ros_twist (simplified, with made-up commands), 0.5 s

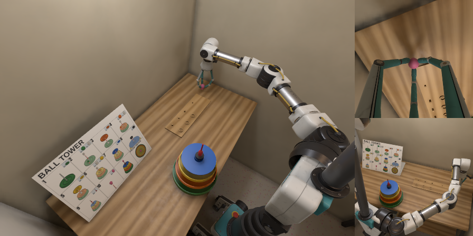R 768 -379 63, 0 0 -100, -82 57 0, 25, tips 0 -19 198, 15 10 199, -18 11 199. Base. Camera 191 453 862, 45 -47 -76, -68 -73 5

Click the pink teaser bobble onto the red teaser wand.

twist: {linear: {x: -0.131, y: 0.163, z: 0.093}, angular: {x: 0.00, y: 0.00, z: 0.00}}
gripper: {position: 0.011}
thumb: {thumb_x: 0.000, thumb_y: 0.000, thumb_z: 0.000}
index: {index_x: 0.000, index_y: 0.000, index_z: 0.000}
middle: {middle_x: 0.000, middle_y: 0.000, middle_z: 0.000}
cmd_vel: {linear: {x: 0.000, y: 0.000}, angular: {z: 0.000}}
